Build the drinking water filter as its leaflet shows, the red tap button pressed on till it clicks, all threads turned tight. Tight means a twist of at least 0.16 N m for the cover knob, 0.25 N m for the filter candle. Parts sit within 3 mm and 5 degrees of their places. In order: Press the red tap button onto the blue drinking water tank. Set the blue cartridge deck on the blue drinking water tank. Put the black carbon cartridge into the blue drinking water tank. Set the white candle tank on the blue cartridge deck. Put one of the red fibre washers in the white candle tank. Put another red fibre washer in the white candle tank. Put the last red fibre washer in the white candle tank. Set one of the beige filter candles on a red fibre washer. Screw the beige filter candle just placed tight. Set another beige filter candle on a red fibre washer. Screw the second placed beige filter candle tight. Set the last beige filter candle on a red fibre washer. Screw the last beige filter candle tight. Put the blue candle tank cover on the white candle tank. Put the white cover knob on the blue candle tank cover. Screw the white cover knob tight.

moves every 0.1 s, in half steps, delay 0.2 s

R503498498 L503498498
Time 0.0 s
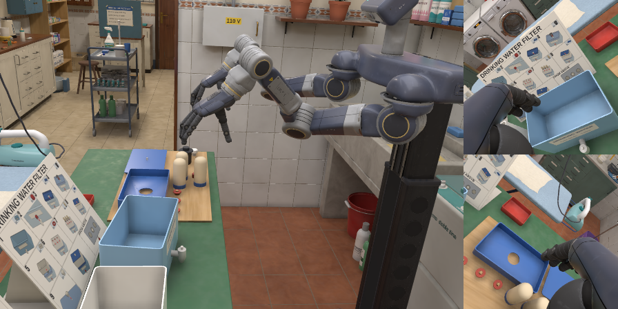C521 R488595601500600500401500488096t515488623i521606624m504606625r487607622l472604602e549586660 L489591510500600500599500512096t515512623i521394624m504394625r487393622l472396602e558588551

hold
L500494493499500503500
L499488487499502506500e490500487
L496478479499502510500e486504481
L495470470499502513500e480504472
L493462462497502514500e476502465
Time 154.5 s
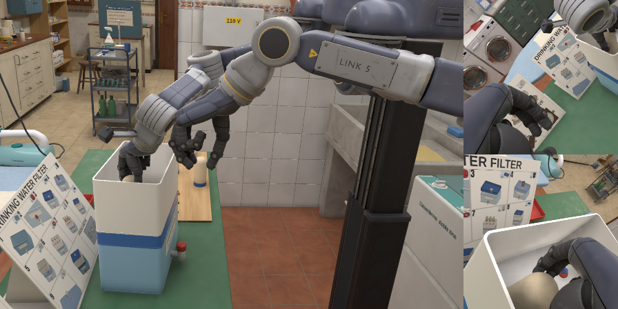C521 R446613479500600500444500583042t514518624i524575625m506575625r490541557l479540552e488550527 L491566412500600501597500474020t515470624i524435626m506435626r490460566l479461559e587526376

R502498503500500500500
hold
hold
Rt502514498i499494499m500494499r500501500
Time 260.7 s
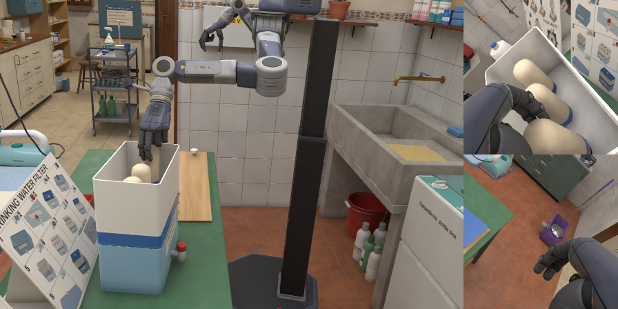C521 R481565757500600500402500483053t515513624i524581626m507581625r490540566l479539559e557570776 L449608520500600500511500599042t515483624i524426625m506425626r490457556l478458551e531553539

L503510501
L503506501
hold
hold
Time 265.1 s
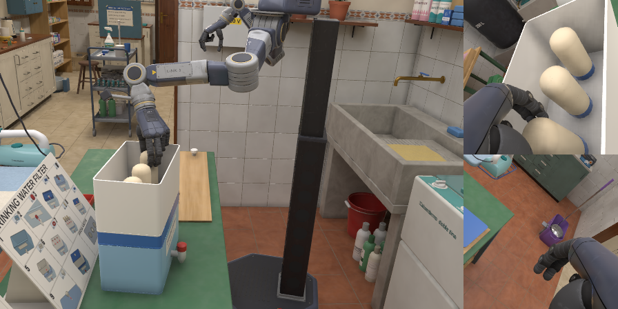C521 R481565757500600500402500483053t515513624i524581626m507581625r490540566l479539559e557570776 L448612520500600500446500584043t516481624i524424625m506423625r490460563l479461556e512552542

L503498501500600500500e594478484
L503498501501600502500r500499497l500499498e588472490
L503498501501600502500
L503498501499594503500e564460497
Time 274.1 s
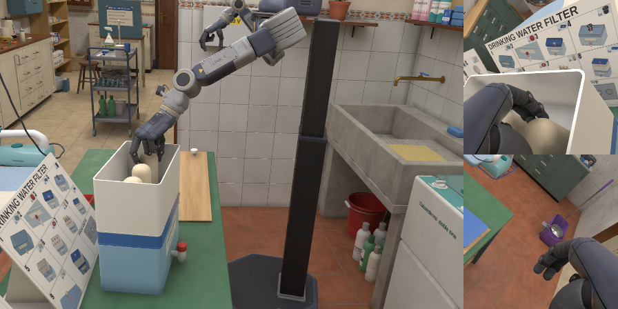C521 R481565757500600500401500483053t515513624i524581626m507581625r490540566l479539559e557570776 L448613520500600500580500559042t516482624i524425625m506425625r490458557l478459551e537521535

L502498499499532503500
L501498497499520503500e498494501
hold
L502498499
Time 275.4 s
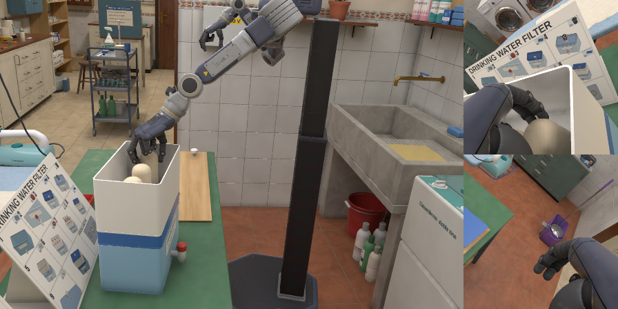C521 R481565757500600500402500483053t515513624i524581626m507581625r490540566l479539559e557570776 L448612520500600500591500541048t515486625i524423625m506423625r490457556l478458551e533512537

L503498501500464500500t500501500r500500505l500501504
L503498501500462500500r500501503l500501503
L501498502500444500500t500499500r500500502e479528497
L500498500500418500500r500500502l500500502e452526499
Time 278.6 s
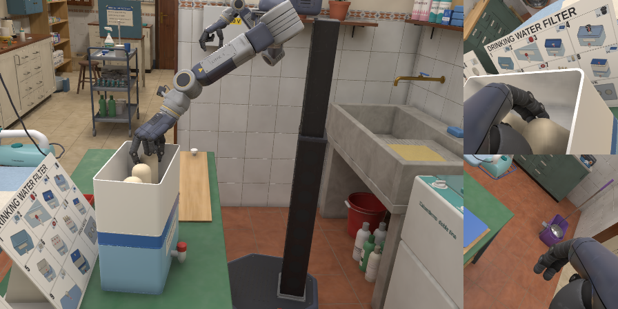C521 R481565757500600500402500483053t515513624i524581626m507581625r490540566l479539559e557570776 L448613520500600500581500558042t516482624i524425626m506424625r490459557l478458551e535516536

L502498499501526502500
L502498499501516502500
hold
hold
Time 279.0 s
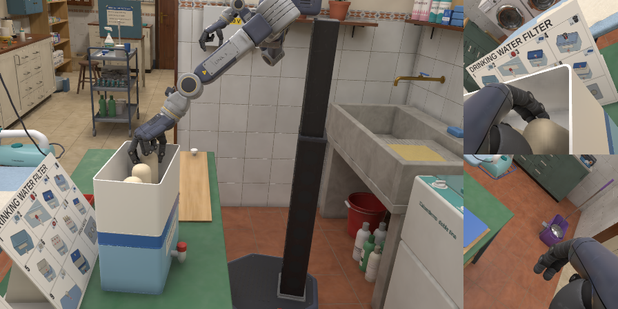C521 R481565757500600500402500483053t515513624i524581626m507581625r490540566l479539559e557570776 L448613520500600500592500539042t515482624i524426626m506425625r490458556l478458551e532511537

hold
Lt500487498i499506499m500506499r500499500
L502498499498498501500t500496500i500502500m500502500r500499500
L503498501500494500500t500501500i500499500m500499500r500501500e492490503
L503498501500490500500t500502500i500498500m500498500r500501500e496496500
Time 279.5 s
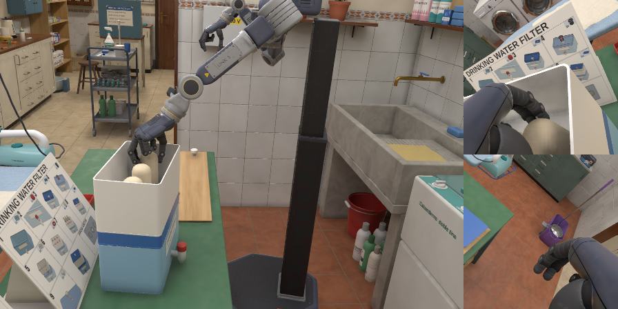C521 R481565757500600500402500483053t515513624i524581626m507581625r490540566l479539559e557570776 L448613520500600500593500537042t516482624i524426626m506425625r490458556l478458551e533513537

L503500501500480500500t500503500i500496500m500497500e502504499
L504500502500468500500t500504500i500495500m500496500e513528494
L503498501500462500500i499495500r500502503l500500503e522546491
L502496499500462500500t500501500i499497500r500501506l500501504
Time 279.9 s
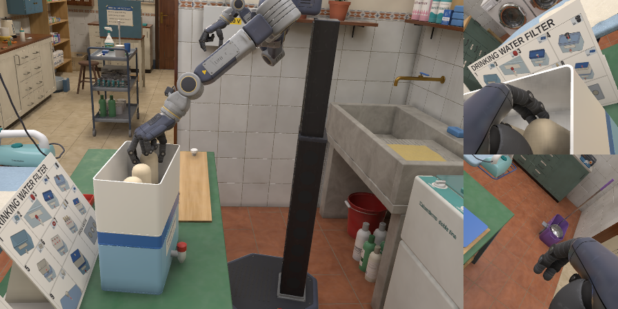C521 R481565757500600500402500483053t515513624i524581626m507581625r490540566l479539559e557570776 L448613520500600500589500545048t515486625i525423626m506422626r490458556l478458551e532512537

L502498499500464500500i499499500l501503504
L501500502500448500500r500500503l501502504
L501500502500422500500r500500502l500501504e457528499
L501500502500406500500r500500502
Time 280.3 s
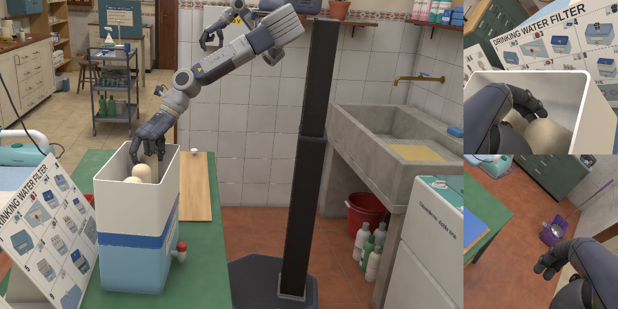C521 R481565757500600500402500483053t515513624i524581626m507581625r490540566l479539559e557570776 L449613519500600500573500568054t515488625i524418626m506419626r490460561l478460555e535520535

L500498500500402500500r500500502l500500502e420528508
L501498502500400500500r500500502
L503498501500400500500r500500502e417530519
L504500502502400499500
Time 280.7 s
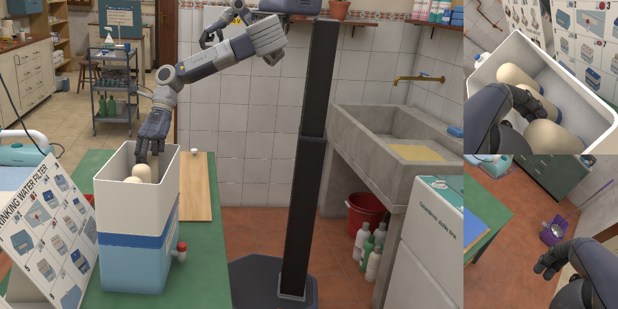C521 R481565757500600500402500483053t515513624i524581626m507581625r490540566l479539559e557570776 L448613519499600500516500599054t515488625i523418626m506419626r490460564l478461559e523526536

L504500502502400499500e419528529
L502502503502402499500
L501498502502402499500t500499500i500501500m500502500e429528537
L502500503502428499500t500491500i500509500m500510500
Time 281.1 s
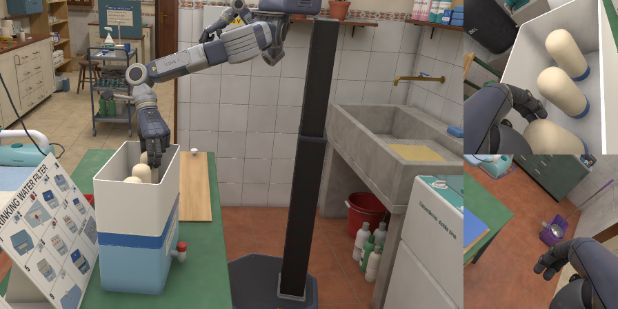C521 R481565757500600500401500483053t515513624i524581626m507581625r490540566l479539559e557570776 L449613519499600500443500582054t515488625i523418626m506419626r490460566l478461560e506533540

L501498502500468500500t500488500i500512500m500512500
Lt500489500i500511500m500501500
Lt501496499i500500499m500503498
L501500502500530500500t501489497i499502498m500506497r500500497l501500498
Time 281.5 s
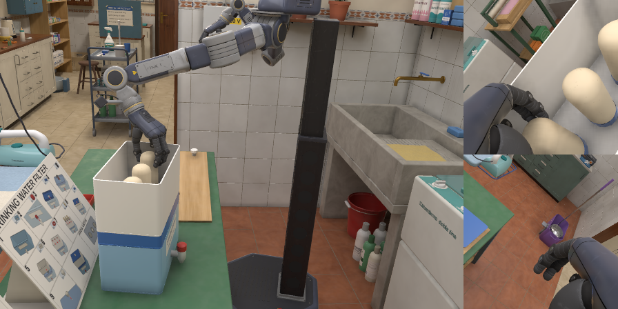C521 R481565757500600500402500483053t515513624i524581626m507581625r490540566l479539559e557570776 L448613520500600500410500543045t515483625i524423626m506423626r490460566l478461560e496538546

L503500501500570500500t501485496i499505498m499508497
L502498499500594500500t500485497i499507499m500509498r500500497l501500497e560466467
L503496501498600501500t500485497m500509498r500500497e564454470
L504496500498600501500r500500497l501500497
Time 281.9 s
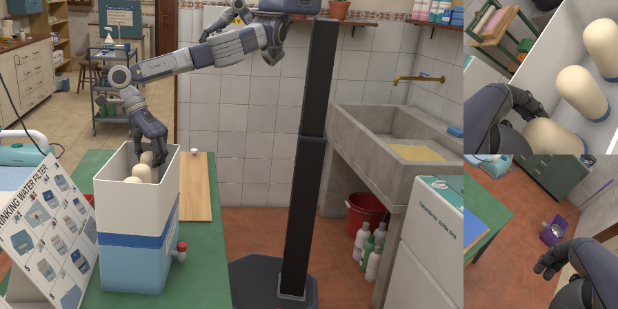C521 R481565757500600500402500483053t515513624i524581626m507581625r490540566l479539559e557570776 L448613520500600500423500564044t516482624i523424625m506424625r490460564l479461558e501536543

L503498498500600500500r500500497e575464477
L502496499500600500500r500500497l500500498
L502496499500600500500l500500498e577468487
L502498499500600500500r500499498l500499498
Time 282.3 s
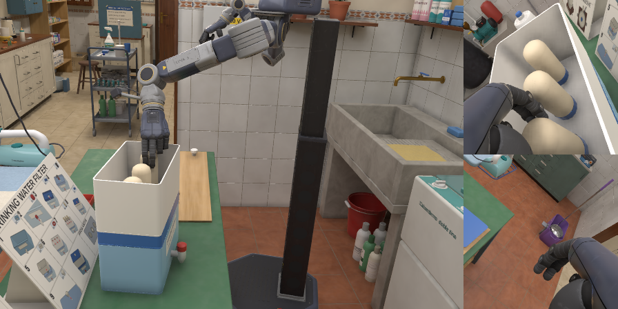C521 R481565757500600500401500483053t515513624i524581626m507581625r490540566l479539559e557570776 L448613520500600500489500599043t516483624i523424625m506425625r491460560l480461555e516527537

L503496501501600502500e567466498
L502496499499582503500
L502498499499554503500m500508498r499499499l500499499
L502496499501536502500
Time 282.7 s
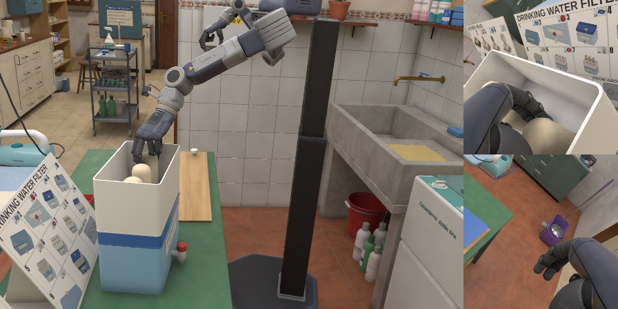C521 R481565757500600500402500483053t515513624i524581626m507581625r490540566l479539559e557570776 L448613520501600500561500579043t516482624i523424625m506424625r491459558l479460552e532520535

L502496499501530502500
L501498502500530500500t499484498r500499499l500499499e483468506
L502498499500530500500
L502496499500526500500
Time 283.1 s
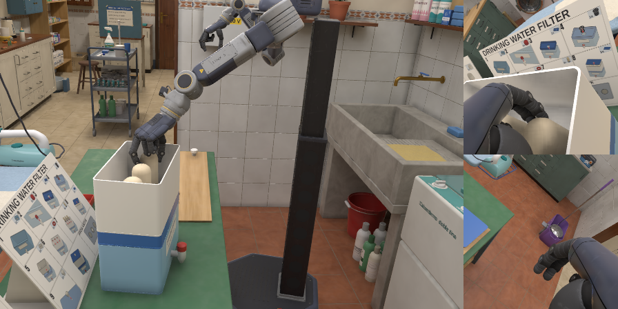C521 R481565757500600500401500483053t515513624i524581626m507581625r490540566l479539559e557570776 L449613520500600500584500554043t516482624i523424625m506425625r490459557l479459552e535516536

L502496499498516501500
hold
hold
hold
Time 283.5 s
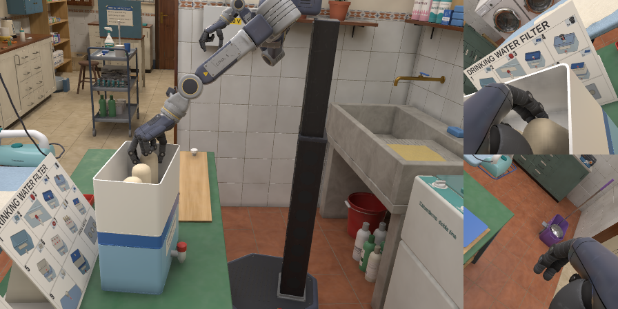C521 R481565757500600500402500483053t515513624i524581626m507581625r490540566l479539559e557570776 L448613520500600500593500538043t516483625i523424625m506425625r490458556l478458551e532512537

Lt499489498i500505499m500505498r500499500
L502498499500498500500t500497500i500501500m500502500r500499500
L502496499501494502500t500501500i500499500m500499500r500501500e500500500
L503498501501490502500t500502500i500497500m500498500r500501500
L504500502500480500500t500502500i500496500m500496500e499508498
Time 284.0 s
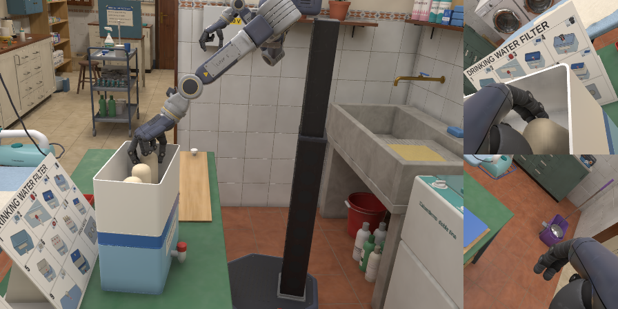C521 R481565757500600500402500483053t515513624i524581626m507581625r490540566l479539559e557570776 L448613520500600500592500539045t516484625i524424625m506424625r490457556l478458551e532512537

L502500503499470498500t500504500i500496500m500495500e519532493
L503500501500462500500t500503500r500502503l500501501
L502498499500462500500r500501506l501502505
L502498499500462500500t499500500r500501505l500502504
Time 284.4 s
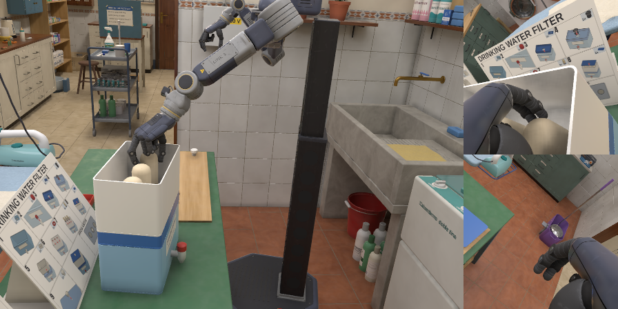C521 R481565757500600500402500483053t515513624i524581626m507581625r490540566l479539559e557570776 L448613520500600500584500554053t516487625i524420625m506420625r490458556l478458551e534515536

L501498502500444500500
L501500502500418500500r500500502l500501504e458538498
L501500502500404500500r500500502e431530503
L500498500500402500500r500500502l501500503
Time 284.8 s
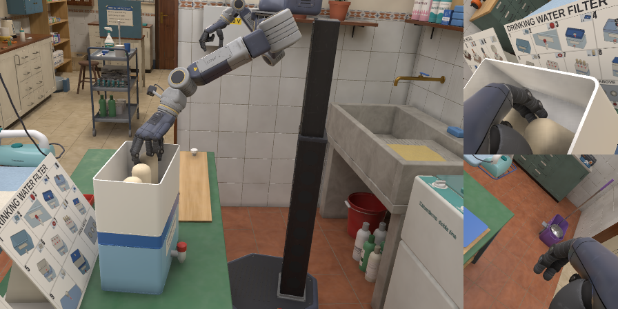C521 R481565757500600500402500483053t515513624i524581626m507581625r490540566l479539559e557570776 L449613520500600500556500583054t515488625i524419625m506419625r490460562l478460555e534522535

L501498502500402500500r500500502e418528511
L504500502502400499500r500500502l500500501
L504500502502400499500
L504500502502402499500e418524530
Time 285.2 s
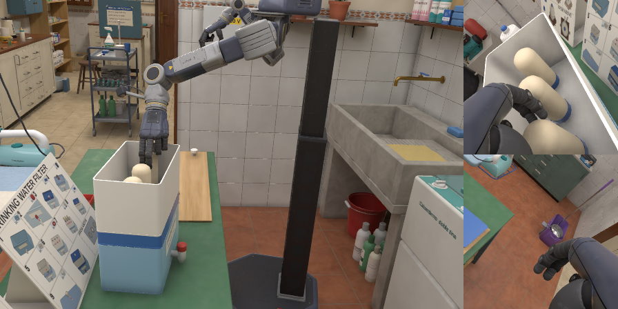C521 R481565757500600500402500483053t515513624i524581626m507581625r490540566l479539559e557570776 L448613519499600500485500599054t515488625i524419625m506418625r490460565l479461559e519529536

L504500502502402499500
L501500502502402499500t500498500i500502500m500502500
L502500503502430499500t500490500i500510500m500510500e450522529
L503498501499470498500t500488500i500512500m500512500
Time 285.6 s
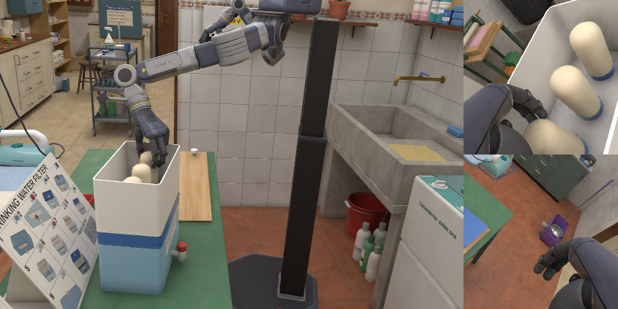C521 R481565757500600500401500483053t515513624i524581626m507581625r490540566l479539559e557570776 L448613519499600500421499561054t515488625i524419625m506419625r490460566l478461560e502535542

Lt500493500i500503500m500504500
L503498501500504500500t501496499m500501499
L501498502501534502500t502488498i499503499m500504498r500500498l501500498
L502498499500574500500t502483496i499507498m500507497r500500497
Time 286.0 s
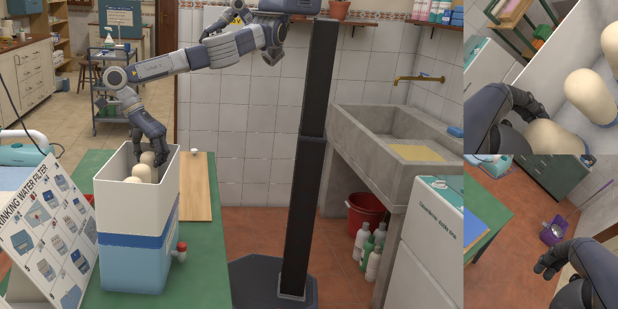C521 R481565757500600500402500483053t515513624i524581626m507581625r490540566l479539559e557570776 L448613520500600500409500542044t514484625i524425626m506424626r490460566l478461560e496538546

L502498499498596501500t500485497l501499497e560464467
L503498501498600501500t500482496i499511498m500510497r500500497
L504496500500600500500i499510499m500510498r500500497l500500498e572460472
L502496499500600500500r500500497l500500498
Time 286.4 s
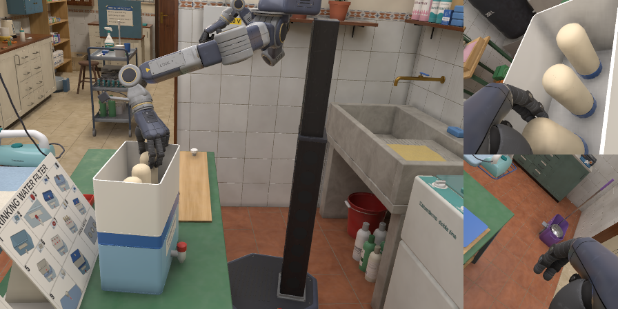C521 R481565757500600500402500483053t515513624i524581626m507581625r490540566l479539559e557570776 L448613520499600500446500584043t515482624i524424625m506424625r490460563l479460557e504534541

L503496501500600500500r500500497l500500498e578468482
L503496501498600501500e581466487
L503498501499600503500r500499498l500499498
L503498501501600502500e567470498
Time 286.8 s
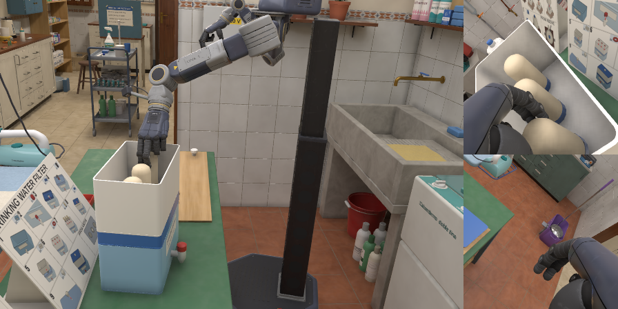C521 R481565757500600500402500483053t515513624i524581626m507581625r490540566l479539559e557570776 L448613520500600500520500598042t515482624i524425625m506425625r491460559l479460554e521526536

L503498501500580500500
L502498499500550500500r499499499l500499498
L502498499501534502500e498474504
L503498501501532502500
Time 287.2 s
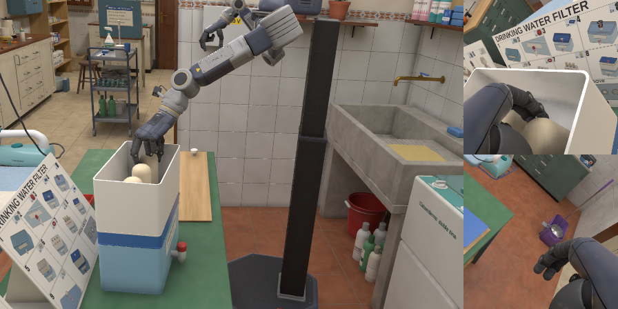C521 R481565757500600500402500483053t515513624i524581626m507581625r490540566l479539559e557570776 L449613520500600499576500565042t515482624i524425626m506425625r491459558l479459552e534520535

L503498501500532500500r500499499
L502498499500530500500e493480504
L502496499501524502500
L502496499501514502500
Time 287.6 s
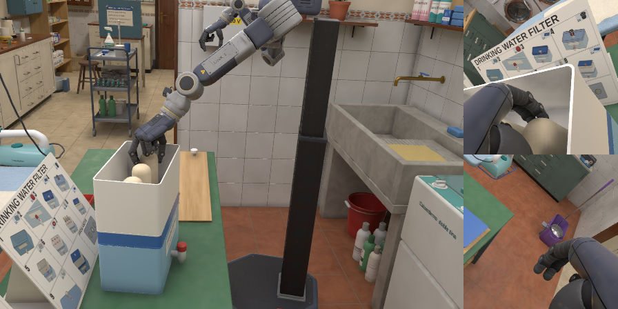C521 R481565757500600500402500483053t515513624i524581626m507581625r490540566l479539559e557570776 L448613520500600500589500545042t515482624i524425625m506425625r490458556l478458551e533513536

hold
hold
hold
L500496500498498501500t499490499i500505500m500505499
